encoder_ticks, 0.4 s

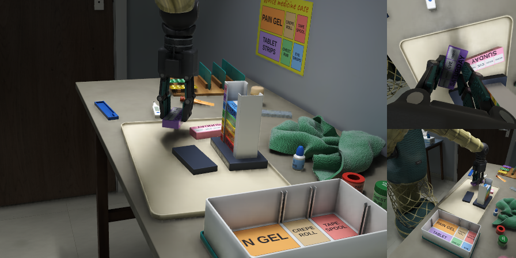R joints 122 3 57 97 -57 -60 6, 662 184 68, 0 0 -100, 94 -35 0, 39. Torso joints 490. Camera 556 -831 419, 14 92 -36, 99 -13 5
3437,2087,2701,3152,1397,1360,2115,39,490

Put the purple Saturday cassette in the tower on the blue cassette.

3516,2086,2667,3113,1507,1337,2408,36,490
